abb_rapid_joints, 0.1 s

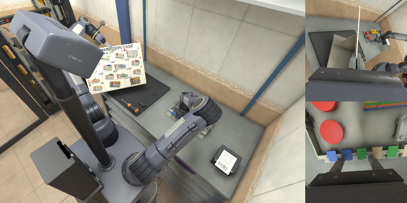R joints 0 52 16 91 -42 52 41, 503 -104 25, -1 0 -100, 1 -100 0, 74. L joints 75 29 55 55 7 97 -48, 441 487 347, 37 -65 -66, -43 -75 50, 3. Torso joints 574. Base. Camera -79 -349 902, 49 43 -76, 68 -73 2
T_ROB_R: MoveAbsJ [-0.2,51.7,16.3,91.1,-42.2,52.0,41.2], vmax, fine, tool0;
T_ROB_R: g_MoveTo 73.7;
T_ROB_L: MoveAbsJ [75.5,29.1,54.8,54.6,7.3,97.0,-47.7], vmax, fine, tool0;
T_ROB_L: g_MoveTo 2.7;
Set_torso [574.3];
Set_base [0.0,0.0,0.0];

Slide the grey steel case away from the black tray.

T_ROB_R: MoveAbsJ [1.8,54.2,16.2,83.5,-41.7,54.8,36.0], vmax, fine, tool0;
T_ROB_R: g_MoveTo 73.8;
T_ROB_L: MoveAbsJ [75.2,29.2,54.7,54.4,7.3,97.3,-47.4], vmax, fine, tool0;
T_ROB_L: g_MoveTo 0.2;
